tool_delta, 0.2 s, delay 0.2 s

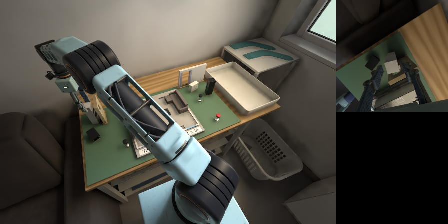R -424 555 498, 0 100 -1, -14 1 99, 57. Base. Camera 730, 0 78 63, 100 0 0

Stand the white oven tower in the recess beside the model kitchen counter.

R500501512500500500500 B500500500
